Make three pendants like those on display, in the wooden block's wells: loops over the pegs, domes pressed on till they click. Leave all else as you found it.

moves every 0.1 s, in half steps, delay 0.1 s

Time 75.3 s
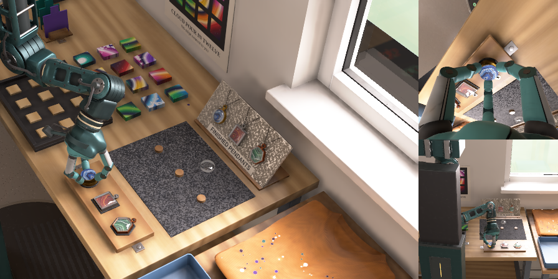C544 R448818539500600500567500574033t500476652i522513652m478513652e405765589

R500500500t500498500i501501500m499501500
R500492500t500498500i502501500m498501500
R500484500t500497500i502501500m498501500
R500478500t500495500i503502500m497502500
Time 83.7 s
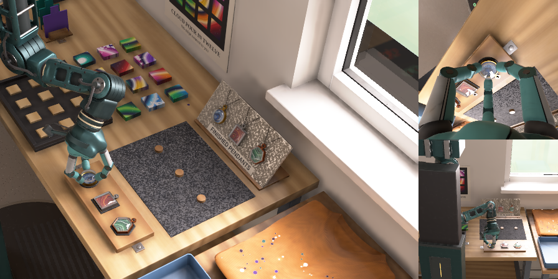C544 R449817539500600500567500574032t500477652i522513652m479512653e406765589

Ri492494497
Ri492494497
Rt500506498i493494497m507496497
R500502500t500503499i497497499m503498499
Rt500499500i501500500m499500500
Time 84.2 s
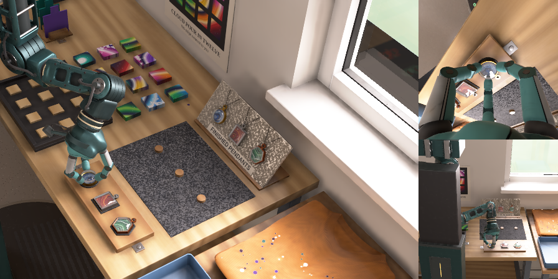C544 R449817539500600500567500574032t500477652i522513653m479512652e406765589

R500502500
Rt500498500i501501500m498501500
R500494500t500498500i502501500m498501500
R500486500t500496500i503502500m497502500
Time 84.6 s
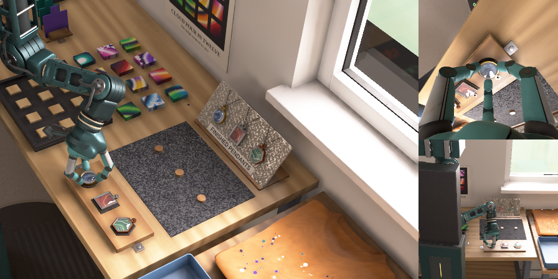C544 R448817539500600500567500574037t500474653i524514653m477513653e406765589

R500480500t500496500
R500478500
R500484500t500498500
hold
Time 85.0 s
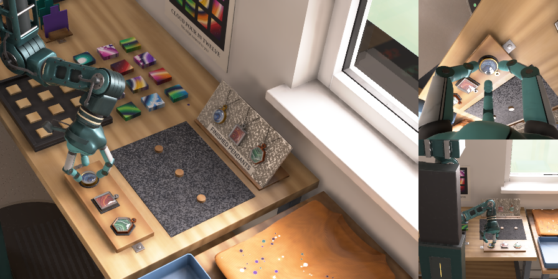C544 R449814539500600500567500574043t500471653i526515653m474515653e406765588

hold
Rt500502500i498499500m502499500
R500502500t500507500i493496500m506496500
R501502502t500512500i489493500m511494500
R501504502t500512500i489493500m511494500
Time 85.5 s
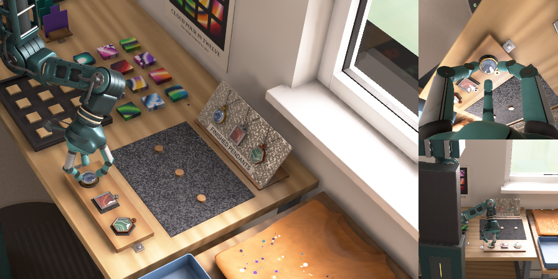C544 R449814539500600500567500574032t500476653i521512653m479512653e406765588

Rt500513500i488493500m511493500
R500504500t500504498i494497497m505497497
Rt500511495i486492492m514492492
R501504502t500501499i498499499m501499499
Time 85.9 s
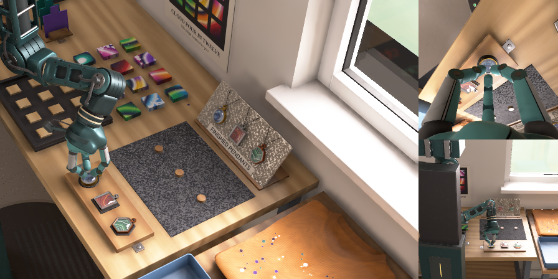C544 R449814539500600500567500574006t500488651i509505650m491505650e406765588

R501508502t500507497i491495496m509495496
R500514500t500512494i485491490m515491491
R500516500t500517490i478487483m522488484
R500518500t500513493i482490487m517490488
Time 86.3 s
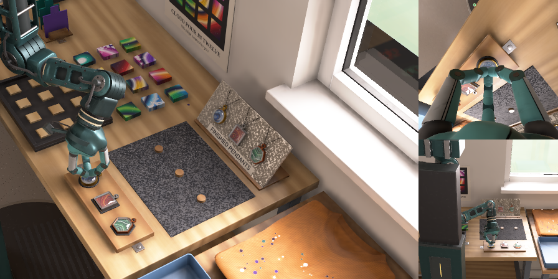C544 R449816539500600500567500574000t500493649i506503649m494503649e406765588

R501522502t500514492i480488485m519489485
R501524502
R501526502
Rm519489486
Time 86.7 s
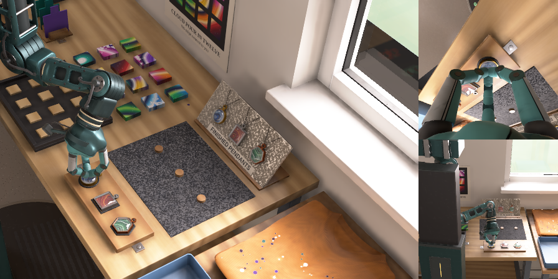C544 R449816539500600499567500574000t500493648i506503649m494503649e406765588

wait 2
R501510502t500509495i485491489m515491489
R501498502t500491501i503501499m497502499
R501490502t500471504i524514504m476514504
R498480501t500465504i531518504m469518504
R495472504497500497500
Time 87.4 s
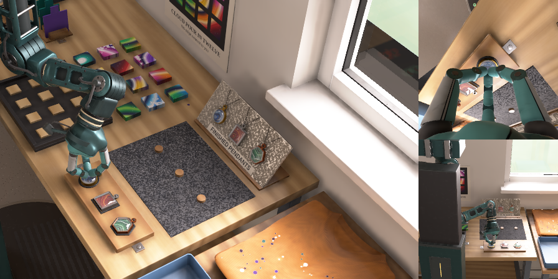C544 R449815539500600500567500574024t500476651i516509651m484509651e406765588

R494468507494500496500
R489460511491500493500
R488450514488500488500
R484448520486500487500
